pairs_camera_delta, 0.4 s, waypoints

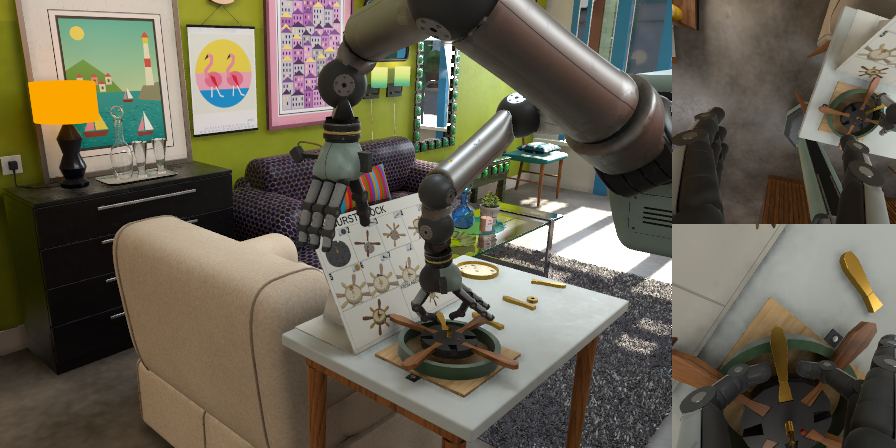R 243 217 1334, 14 91 39, 99 -12 -6, 25, tips 0 -23 129, 23 101 130, 0 20 131, -23 101 131. L 9 7 977, -1 96 29, 56 -23 79, 126, tips 0 76 145, 23 -74 147, 0 -74 147, -23 -74 147. Base. Camera 640, 1 -96 -29

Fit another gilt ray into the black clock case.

R: position x=+47 y=-46 z=+23 rotation rx=-1.9 ry=-12.8 rz=-2.9 grip=+4 thumb thumb_x=+0 thumb_y=-2 thumb_z=+0 index index_x=+0 index_y=+2 index_z=-1 middle middle_x=+0 middle_y=+2 middle_z=+0 ring ring_x=+0 ring_y=+2 ring_z=-2 | L: position x=+0 y=+0 z=+0 | base forward=+0 left=+0 turn_left=+0.0
